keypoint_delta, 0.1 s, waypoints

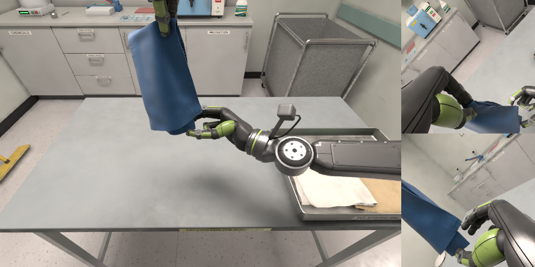R -20 300 337, -100 9 -5, -5 -1 100, 31, tips 15 23 124, 24 70 125, 7 69 125, -10 40 66, -22 39 60. L -53 94 353, 0 100 1, -26 1 -97, 0, tips 13 -36 125, 17 -51 125, 6 -50 126, -10 -43 56, -22 -42 51. Base. Head 0 44. Camera 1342, 0 70 72, 100 0 0

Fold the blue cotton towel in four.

R500500500499500511501500489t500505500i500495500m500492500r500500500l500500500 L500500500t506468485i502514494m499515491r500500500l501502502 B500500500 E500502
